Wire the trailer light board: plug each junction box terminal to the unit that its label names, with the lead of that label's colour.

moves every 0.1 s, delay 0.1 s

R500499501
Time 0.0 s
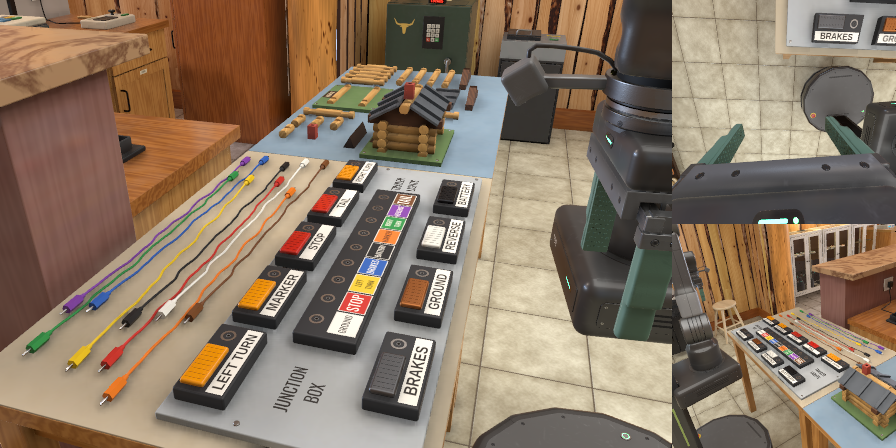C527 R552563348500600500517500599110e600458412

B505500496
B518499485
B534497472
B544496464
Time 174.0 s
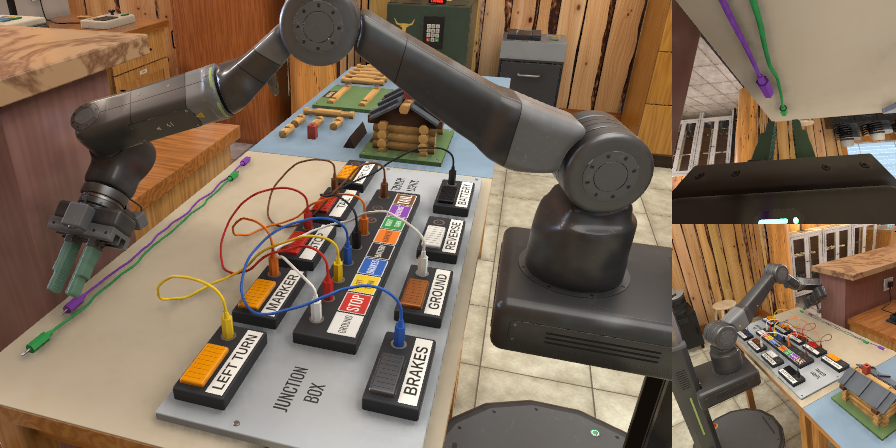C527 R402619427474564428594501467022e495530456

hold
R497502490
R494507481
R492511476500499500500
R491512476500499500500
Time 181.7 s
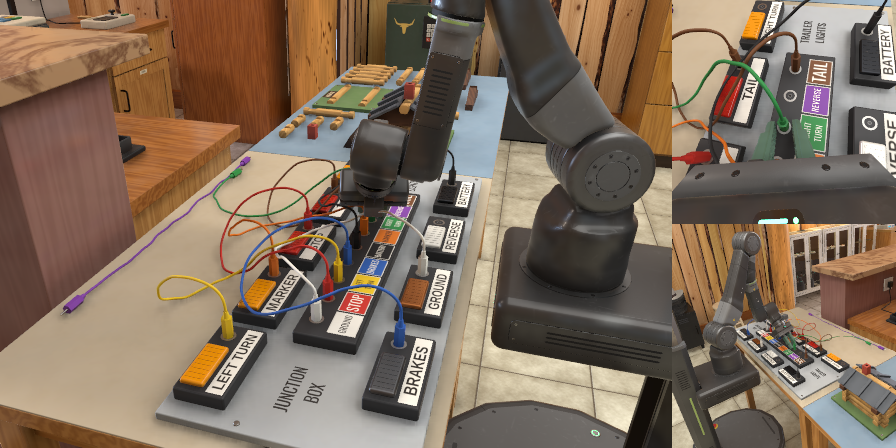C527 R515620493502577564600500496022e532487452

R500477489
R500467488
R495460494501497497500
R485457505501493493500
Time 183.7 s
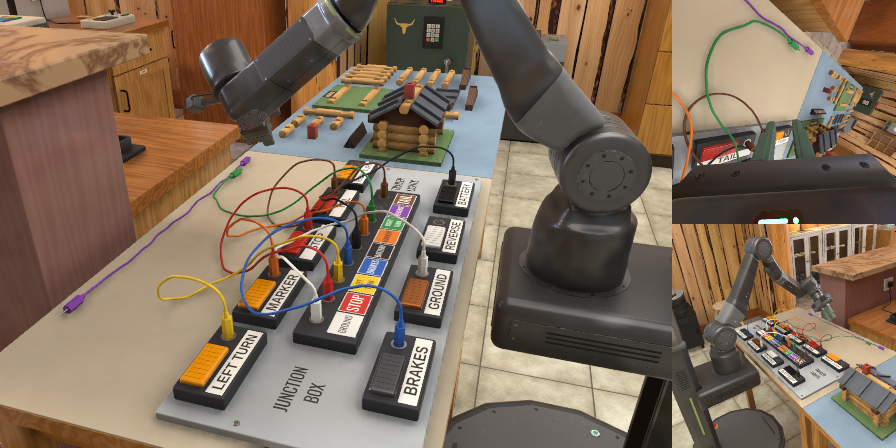C527 R464594525516569571469436570022e521496462

R473505522496478475500
R473507522496479475500
R474509523495479475500
R476512523495479475500
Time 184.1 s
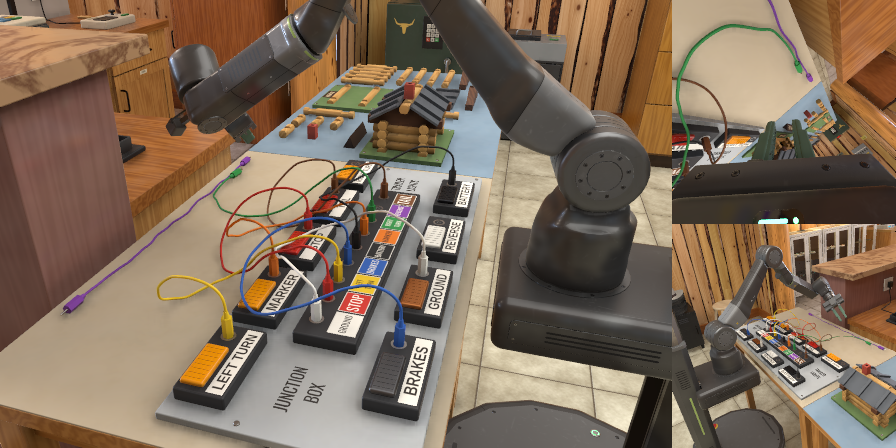C527 R453596534519567571432456559022e514504466

R476516523495479475500
R476522524495479475500
R480528523496483479500
R485533520497490487500
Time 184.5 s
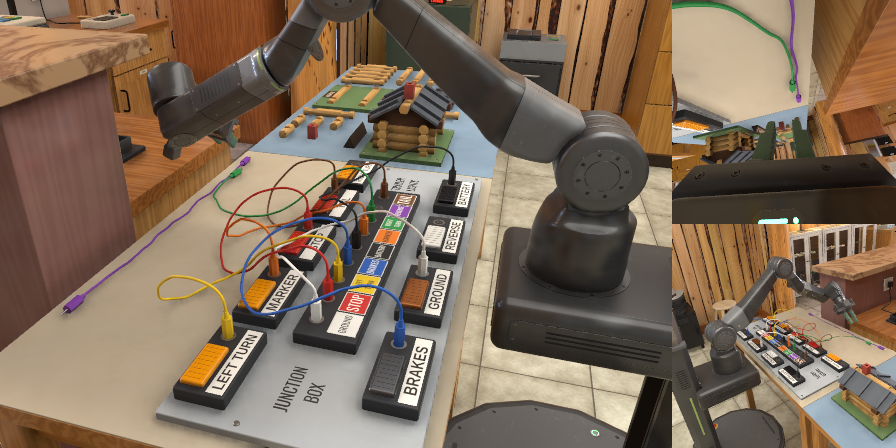C527 R441607545523565573406494534022e501524473

R491532515499495494500
R497527509
R500517504
R501507501
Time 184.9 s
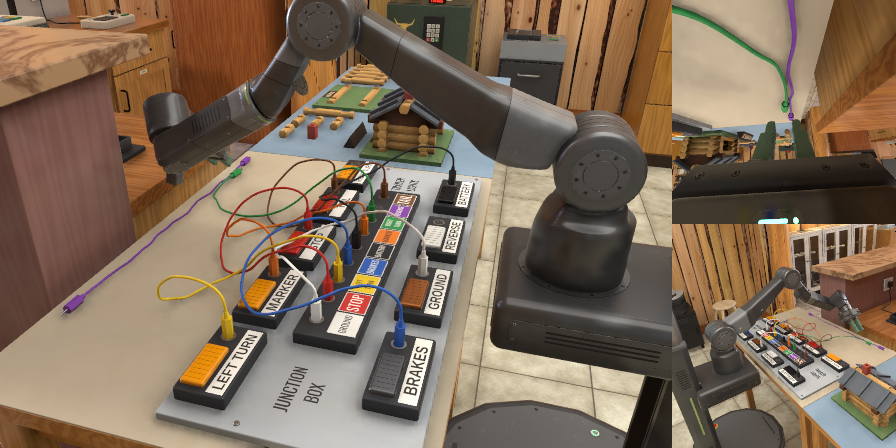C527 R438618550523564573405500530022e497533476

hold
hold
hold
hold
R505503513499501500500
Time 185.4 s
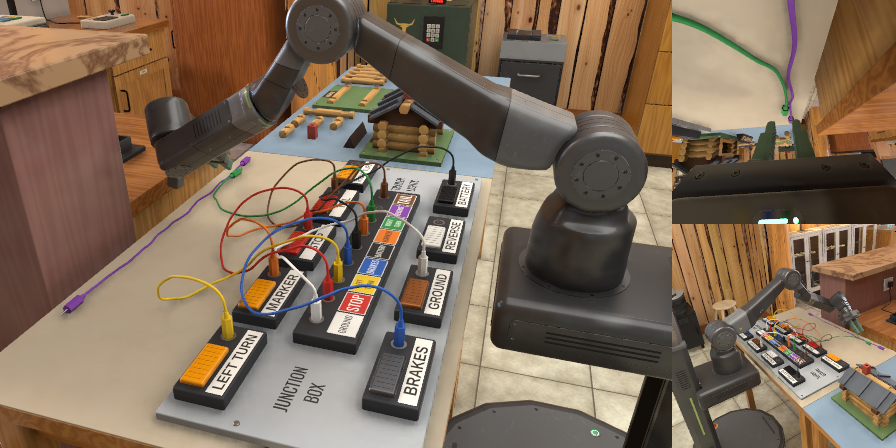C527 R438619550523564573405500530022e497534477

R509508525499502500500
R510513530
R509515526500501500500
R507514519
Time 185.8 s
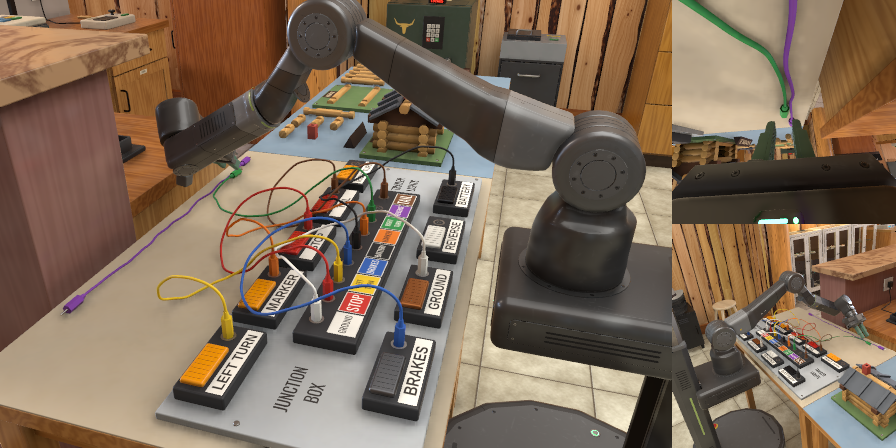C527 R442624562525565572405500532022e497539484

R505512509
R507507501
R510502497
R508502497
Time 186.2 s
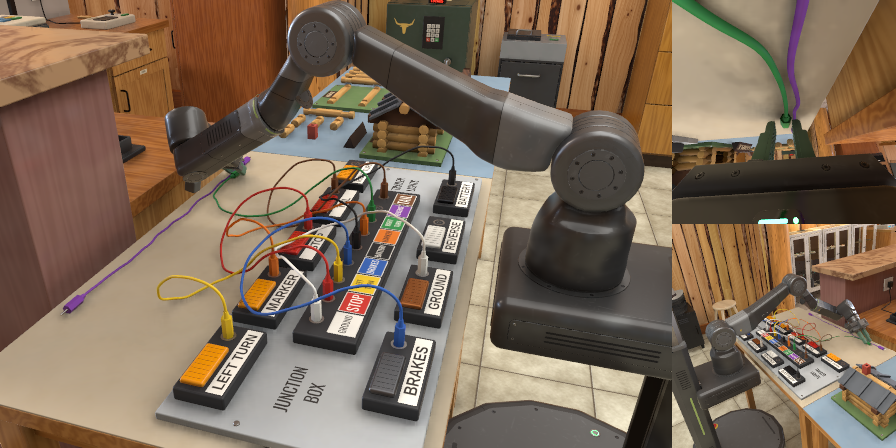C527 R444628564525564572405500532022e497540486

R503505499
hold
R501501499
R501500499500500500479
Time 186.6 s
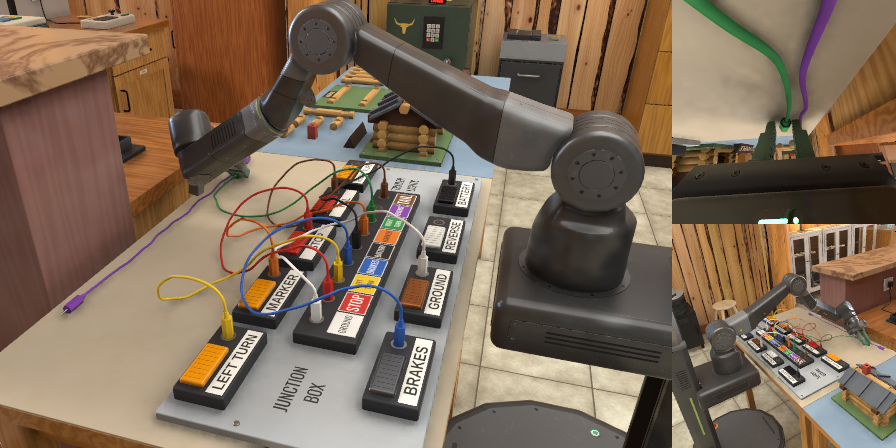C527 R445629563525564572405500533022e497540486

hold
hold
hold
hold
hold
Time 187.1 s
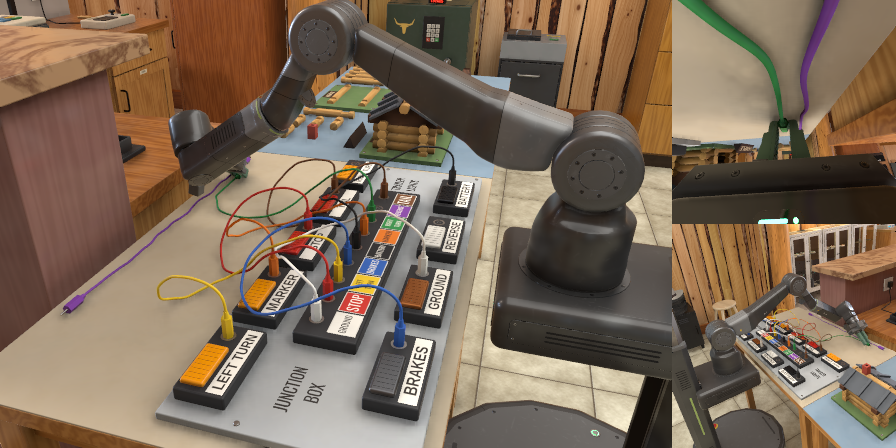C527 R445629563525564572405500533014e497540486

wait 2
R501490498
R501480497499501502500
R502468495499502506500
R505462495498502510500
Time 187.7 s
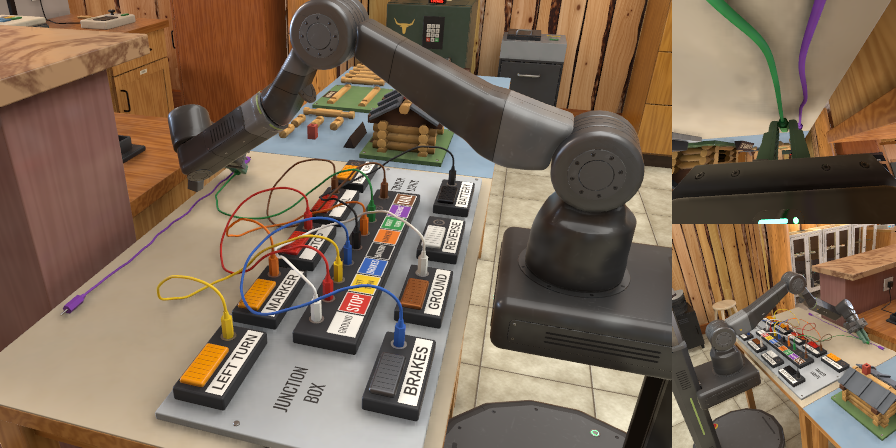C527 R445624563524566571406498533014e499534485

R508460496497504516500
R512461498495506522500
R516464499494507524500
R520466499493508523500
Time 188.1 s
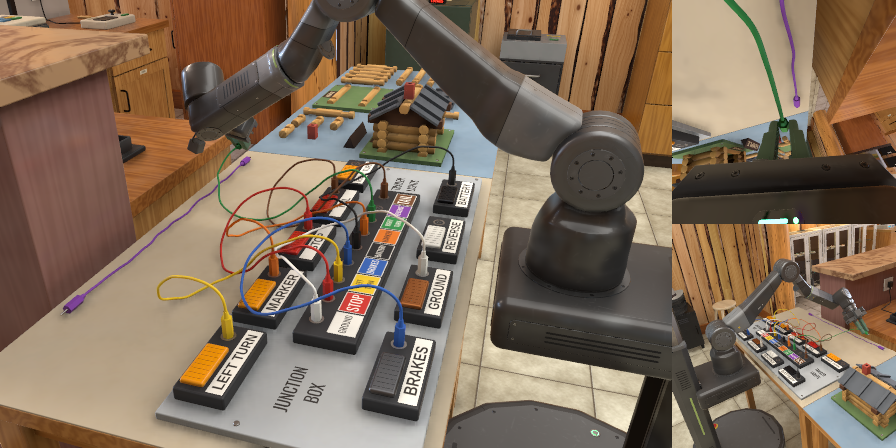C527 R449607561510574566412476540014e512513484

R522470500492509523500
R525472501491509523500
R529476501490509522500
R532480500489509521500
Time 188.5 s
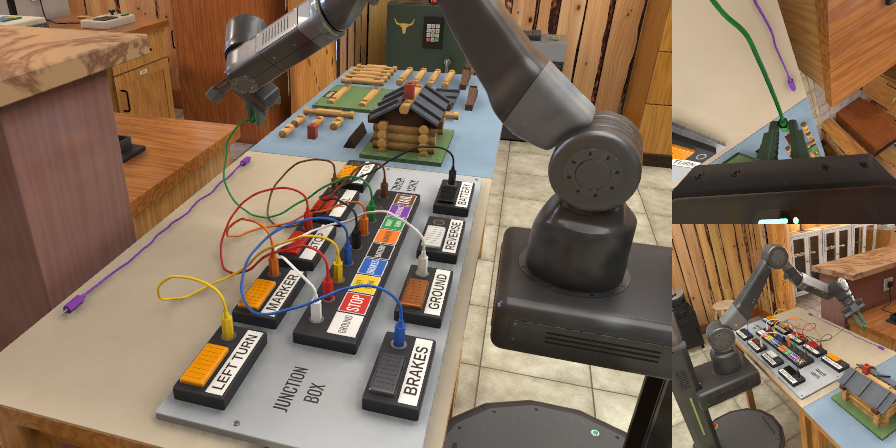C527 R458596562493582557428456553014e525499483

R534484499488509520500
R535487499487510519500
R536490499486510518500
R536493499485510518500
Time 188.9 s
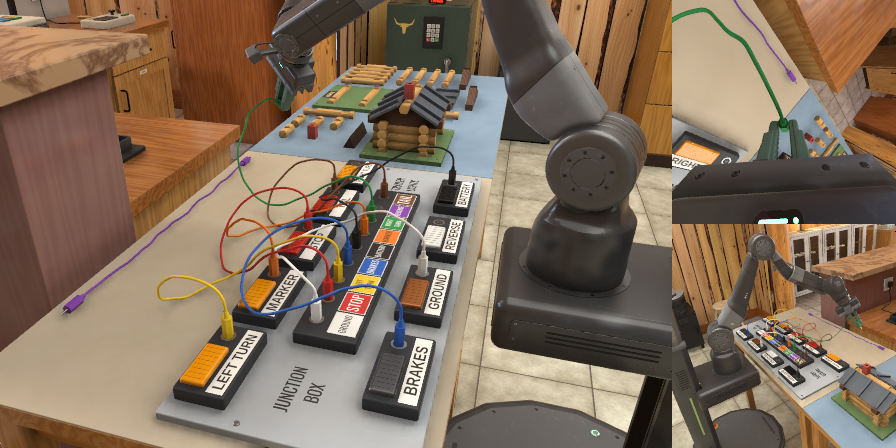C527 R472589562474586544452449571014e541487483

R537495499484510517500
R537497499483510516500
R536501498482510516500
R535505499481510515500
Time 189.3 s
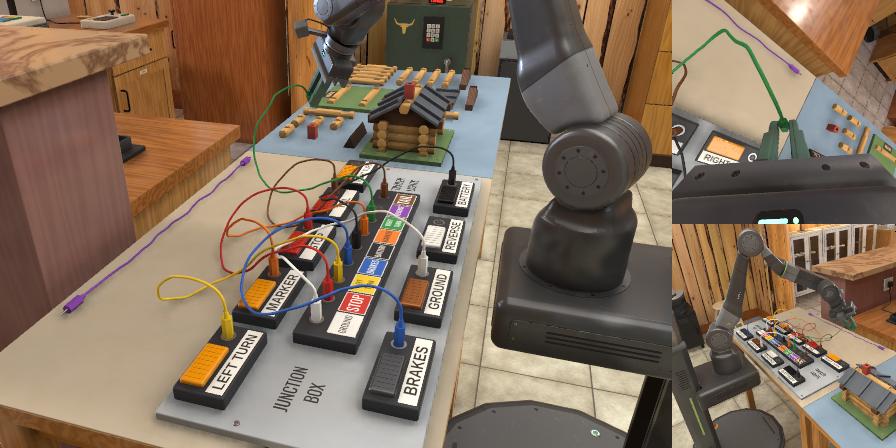C527 R490587562455585527479461590014e558480485

R533511499480509514500
R530517499480508514500
R527527500481508512500
R524535500483507510500
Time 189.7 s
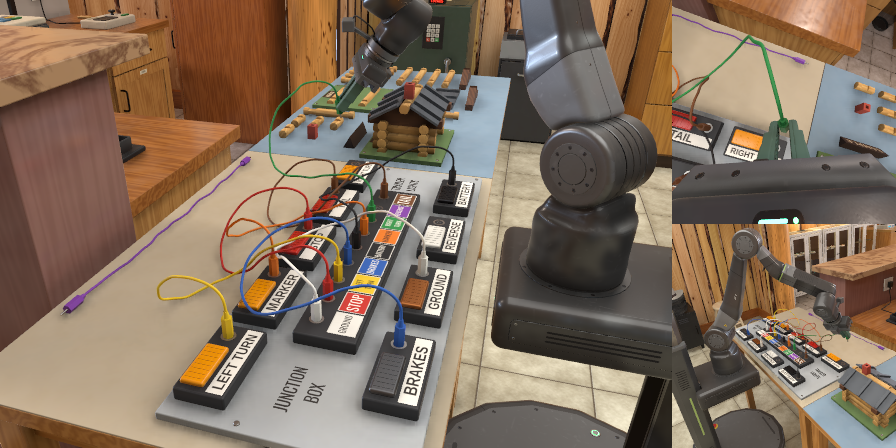C527 R504593563440580510498486599013e565483496

R516539499490504506500
R509536499496501502500
R505530498
R503523498
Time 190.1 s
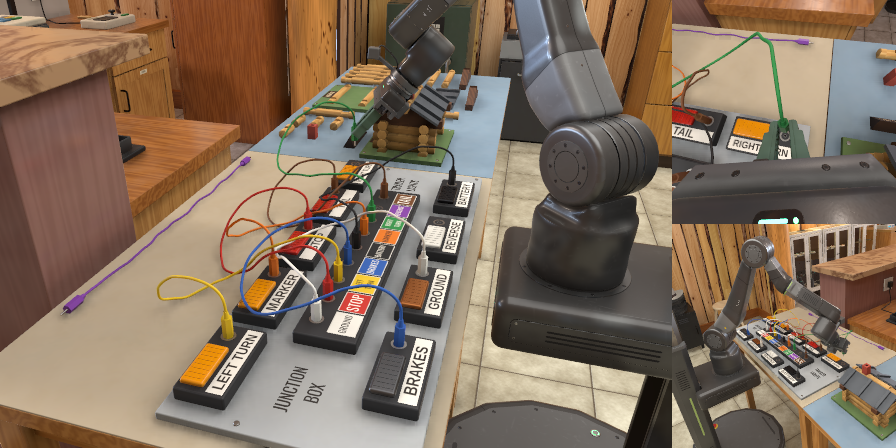C527 R510610563435576502503500600013e564490508

R501515498
R500510499
R500507499
R500506499
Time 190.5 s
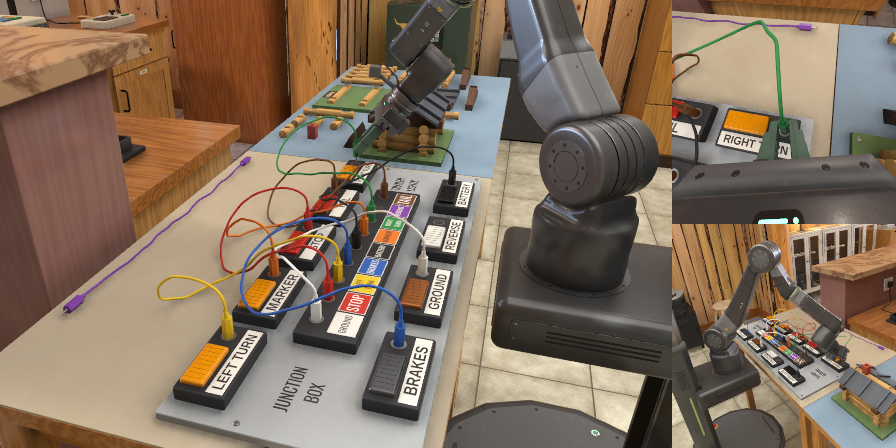C527 R510616563435576502503500600013e562493512

R501503499
hold
hold
R501505500
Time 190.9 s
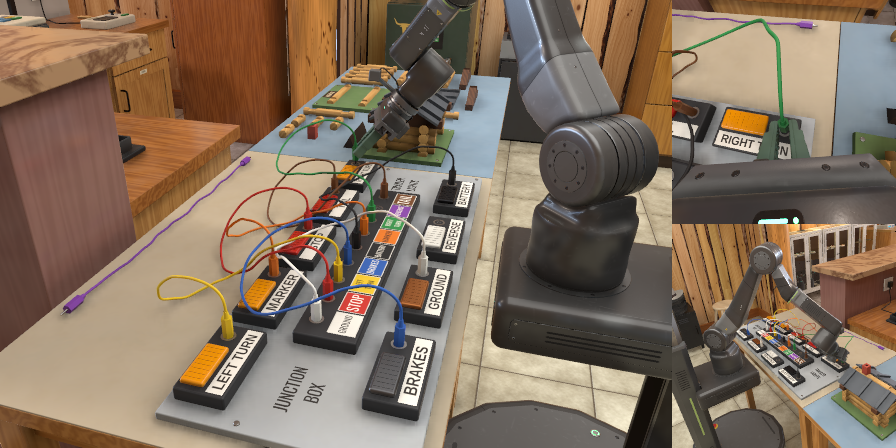C527 R510617563435576502503500600013e562494512

R500509499
R500510499
R500511499
R500511500
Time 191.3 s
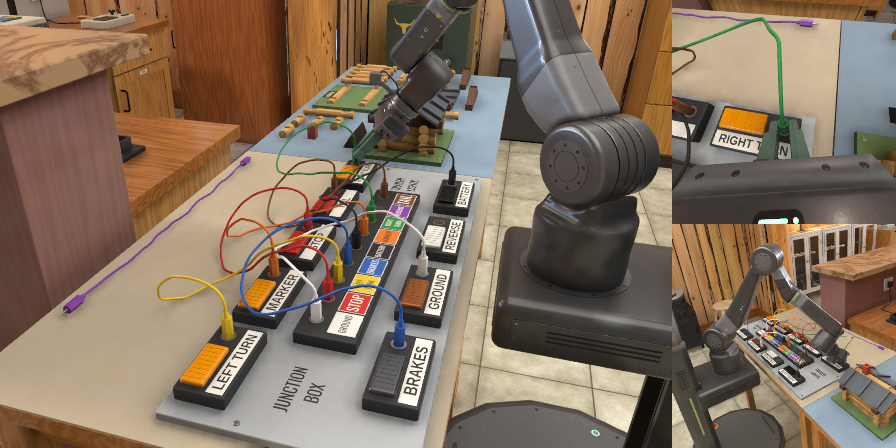C527 R510619563434575502503500600013e562495514

R500507500
R500502500
R500499499
R500498499
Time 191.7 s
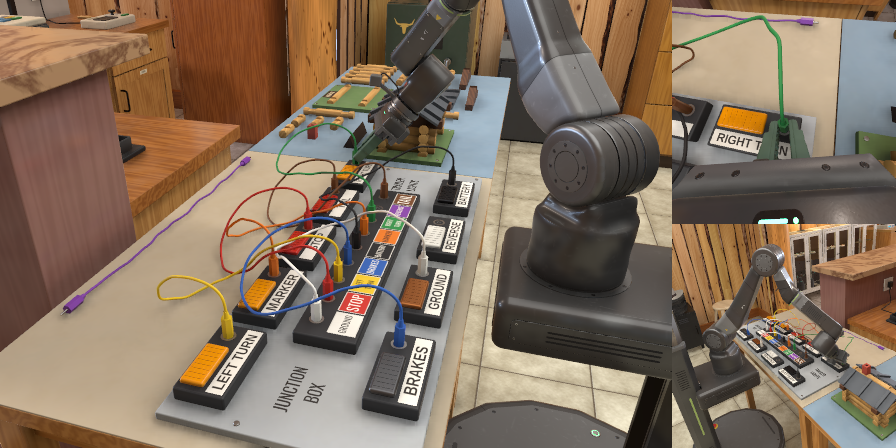C527 R510620563434575502503500600013e562495514

hold
hold
R500498500500500500510
R500498500500500500508
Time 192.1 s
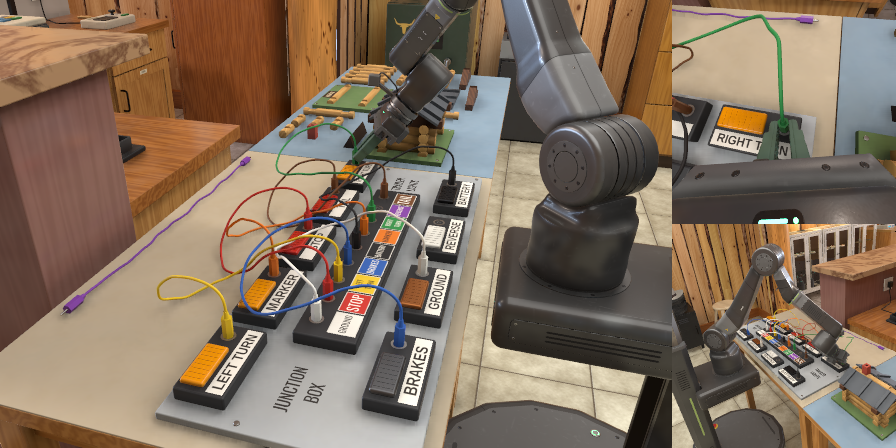C527 R510620563435576502503500600013e562495514

hold
hold
hold
hold
R503495498
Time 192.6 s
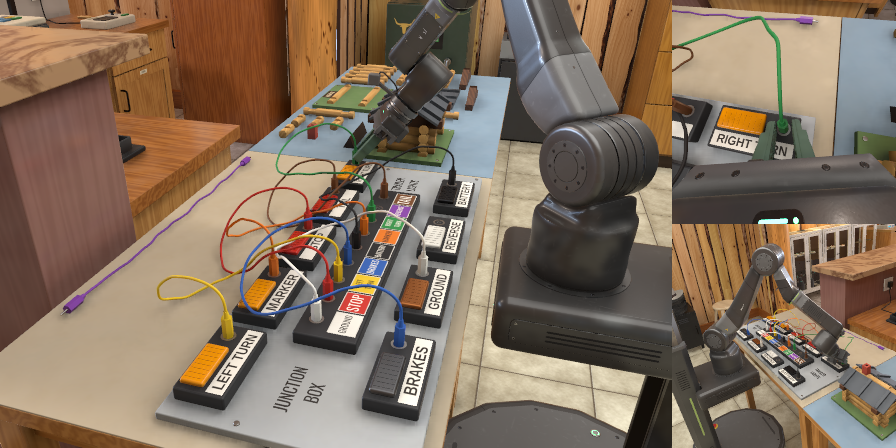C527 R510620563435576502503500600021e561495514

R508488498
R511478499
R512469499
R506461499503499499500
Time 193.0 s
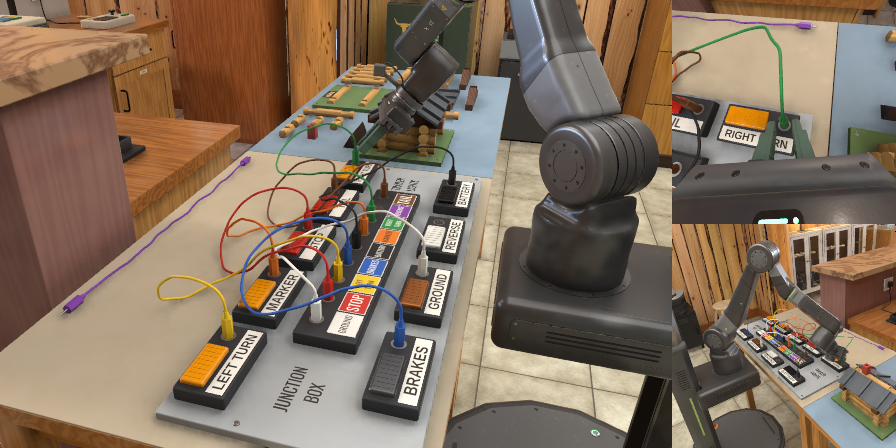C527 R514611563435576502503500600021e566490508

R495456499507498497500
R480461499512495493500
R468474500519492488500
R460486501524489485500
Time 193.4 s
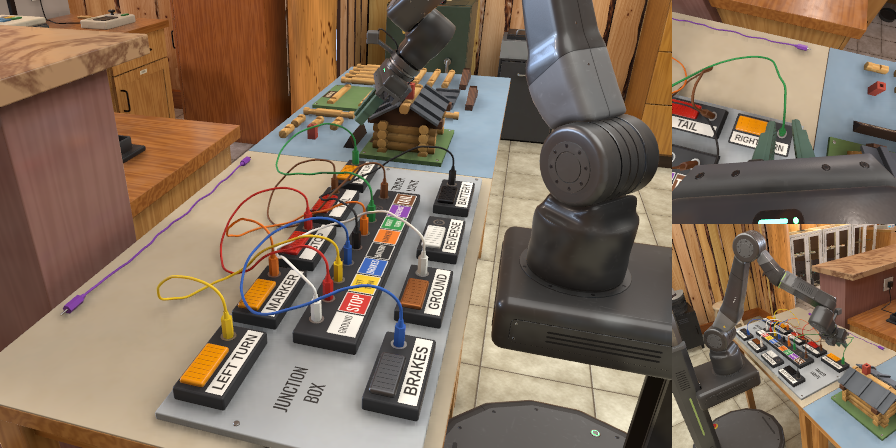C527 R507596563443581512495482598021e565482494

R459492501524488484500
R459494501523488482500
R459496501522488481500
R458498500521487480500
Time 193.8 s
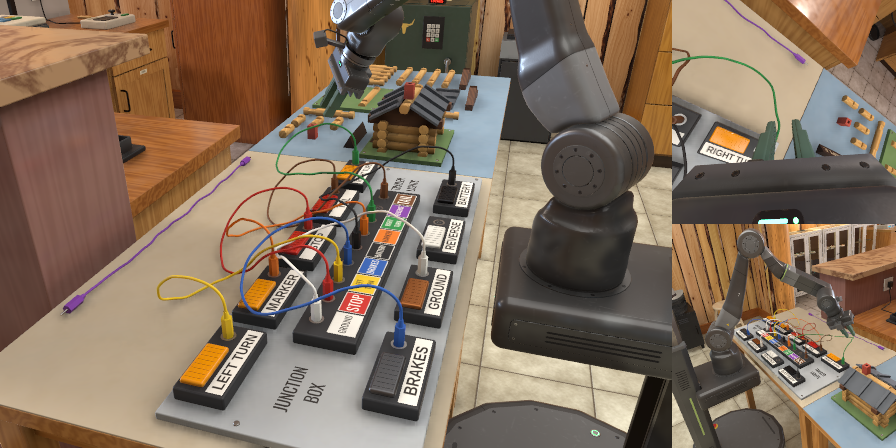C527 R491593563459586530472457586021e556482487

R458499500520487479500
R459500500519487478500
R460501501517488476500
R461503502516488475500
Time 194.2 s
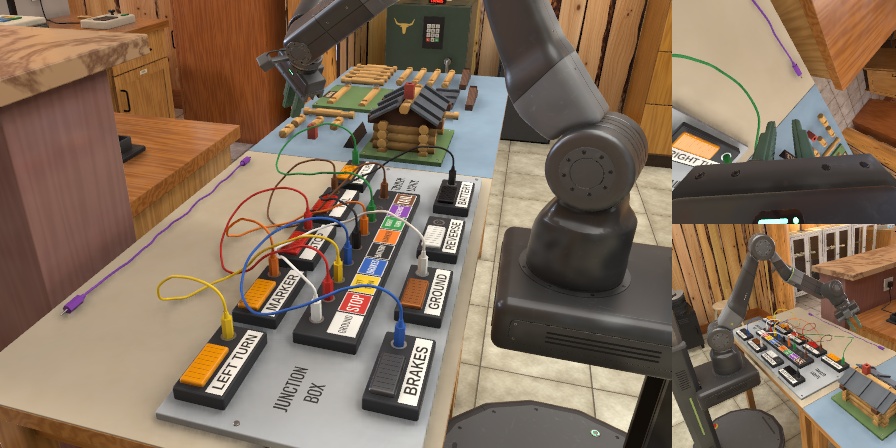C527 R470593563482584550438451561021e536491484

R461506503514488474500
R462509503512489473500
R463513504511490473500
R465519504510490473500
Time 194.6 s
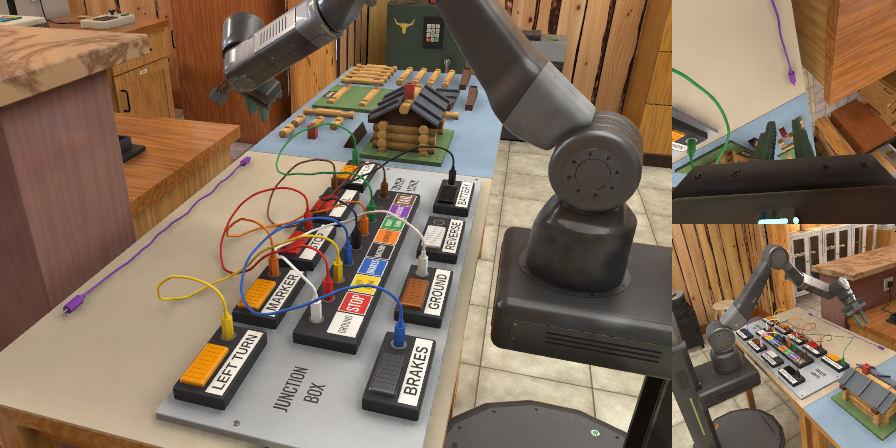C527 R453597565505576565413471540021e517507484

R469526505508491472500
R476532506505493477500
R484535507503496487500
R492531507502498495500
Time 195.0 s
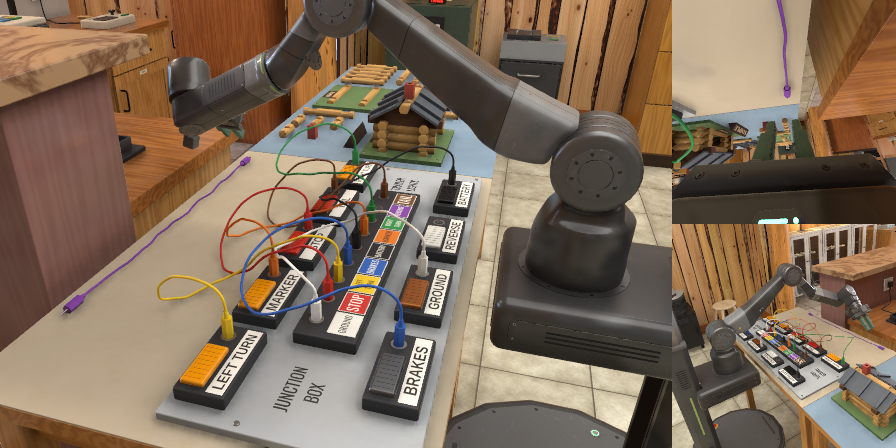C527 R442611567522565572404499530021e501531486

R497526505
R500517503500500500500
hold
R501500500
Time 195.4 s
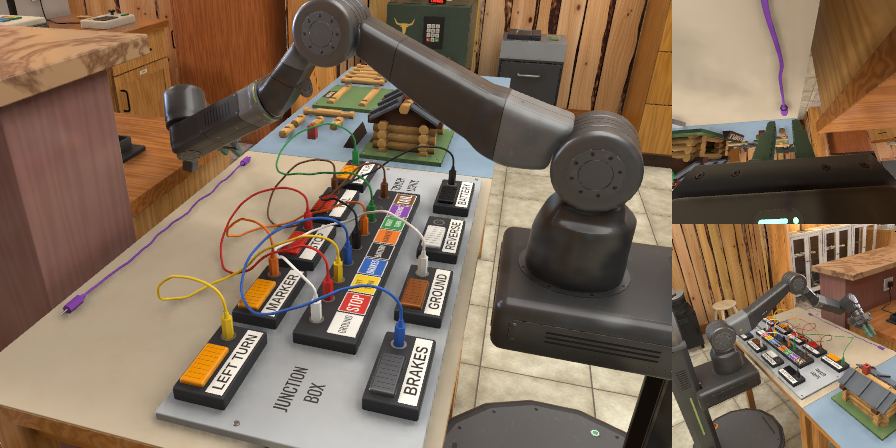C527 R441619569522565573404500529021e498538487

hold
hold
R504503509
R507507519500501500500
R508511524500502500500
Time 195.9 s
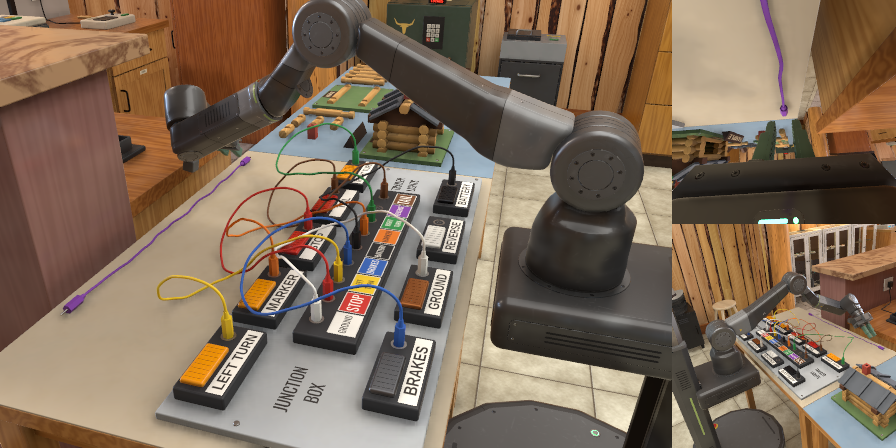C527 R442620571522565573404500529021e499540490

R508513524
R508514521501501500500
R506514515
R503512508
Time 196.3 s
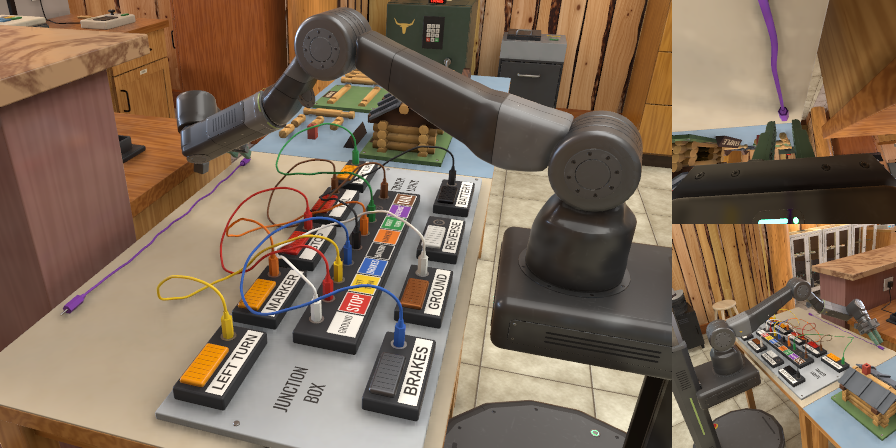C527 R445626581524564573405500531021e499547496

R502509503
R501504500
hold
hold
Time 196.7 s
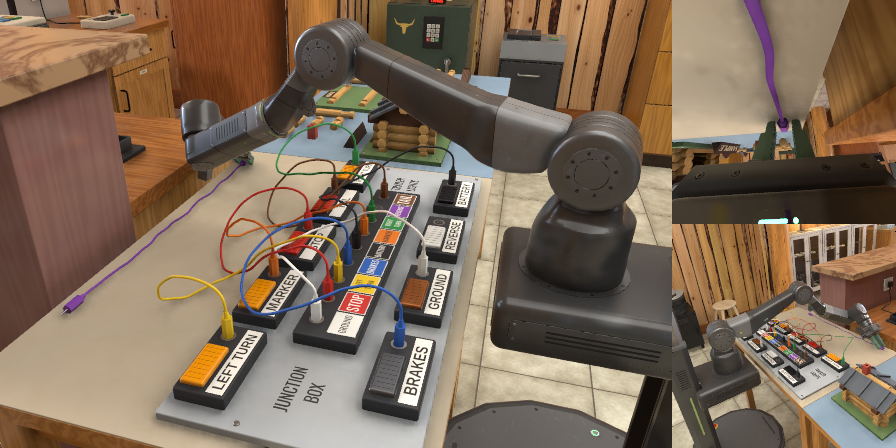C527 R445629583524564573405500531021e499549496

R501500499500500500479
hold
hold
hold
hold
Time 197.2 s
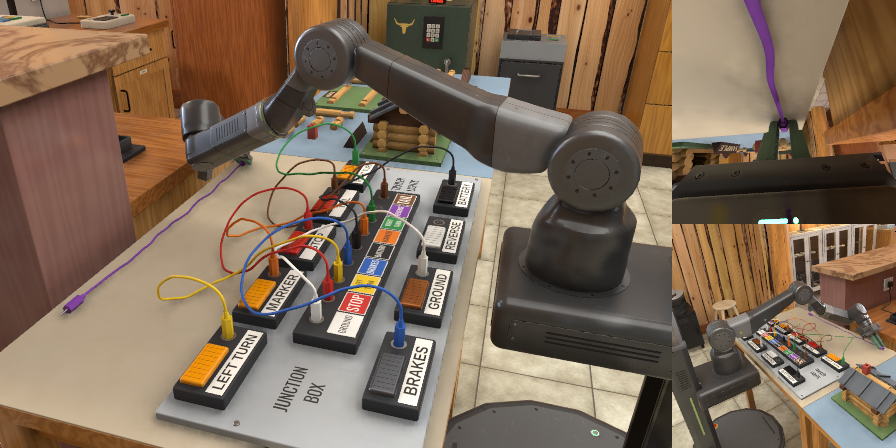C527 R445629583524564573405500531014e499549496

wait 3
R501491498
R501480495
R503468491498500502500
R506461487495500503500
R512456482491501506500
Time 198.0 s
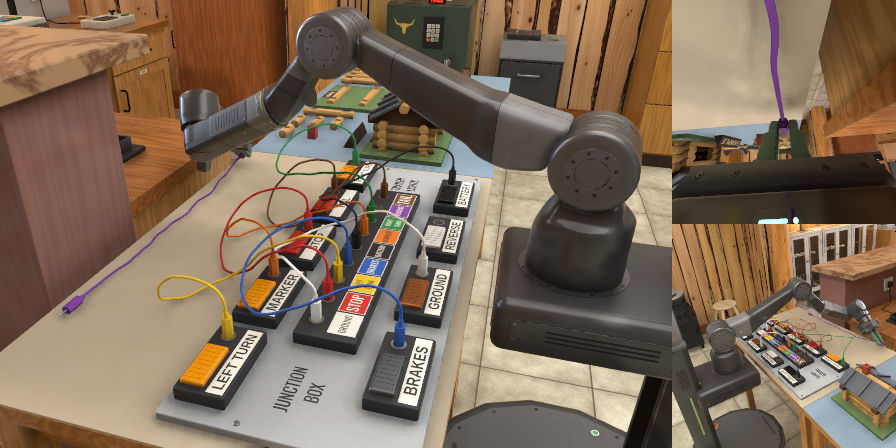C527 R446620580523566571405499531014e502537494

R518455477487501509500
R525456473483501511500
R531460470481502511500
R534467466480502511500
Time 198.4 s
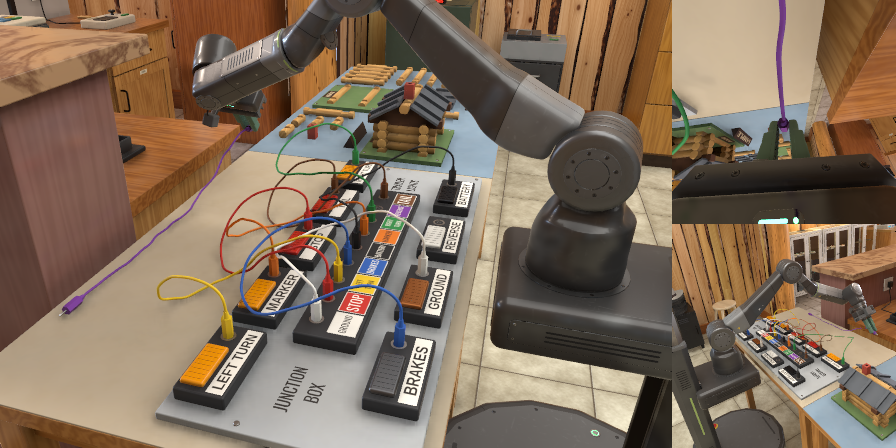C527 R453603572515580559406494533014e512517490

R537473463479502512500
R540478460478502512500
R541482458477502511500
R542487457476502511500
